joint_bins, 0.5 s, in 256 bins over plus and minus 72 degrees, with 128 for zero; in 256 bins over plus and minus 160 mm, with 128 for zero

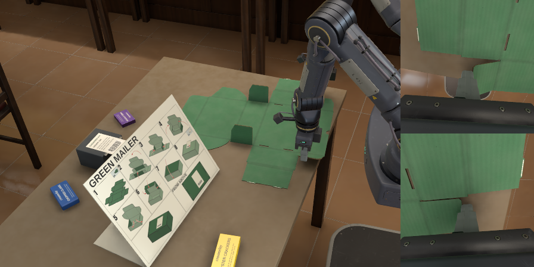R joints 18 44 -17 115 -28 12 -3, 353 -364 14, 0 -1 -100, 0 -100 1, 0. L joints -28 55 -5 117 -43 22 67, 353 42 53, 0 1 -100, 0 -100 -1, 0. Torso joints 570. Base. Camera 229 1168 1093, 30 -71 -64, -94 -32 -8

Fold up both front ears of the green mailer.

128 128 128 128 128 128 128 0 127 129 139 121 136 127 127 0 128 128 128 128
